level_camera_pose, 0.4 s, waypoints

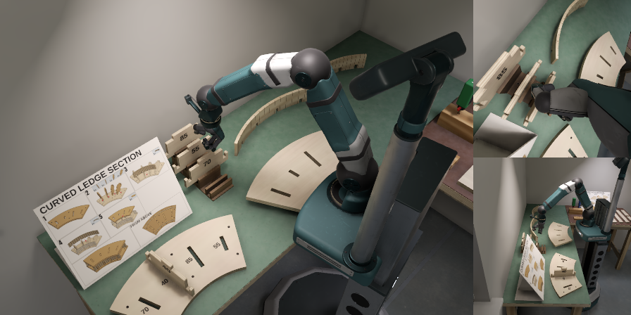R -121 1139 1037, -51 80 -31, 69 60 41, 0, tips 56 48 69, 20 35 72, 6 36 72. Base. Camera 1322, 0 75 66, 100 0 0
R470785509449580469569560541000t500500500i500500500m500500500 B500500500

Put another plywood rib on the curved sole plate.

R470796509t500500499
